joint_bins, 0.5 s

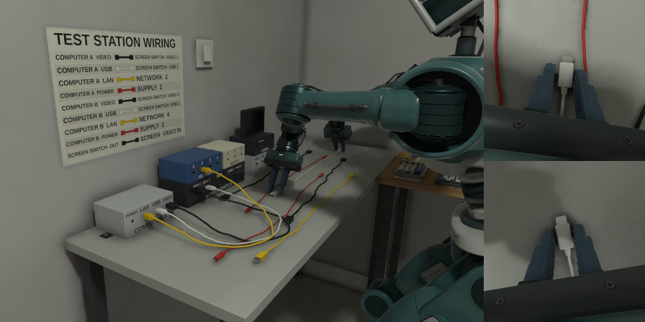R joints 92 61 -120 62 -107 68 -80, 490 -626 15, 0 -50 -87, -100 0 1, 23. L joints 88 -7 -114 62 -91 97 -20, 476 24 17, 0 51 -86, 100 0 0, 23. Torso joints 326. Base. Camera -21 1003 420, 52 -81 -27, -84 -54 1

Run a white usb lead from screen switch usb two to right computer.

128 128 128 128 128 127 129 0 127 127 127 126 127 127 127 0 128 128 128 128
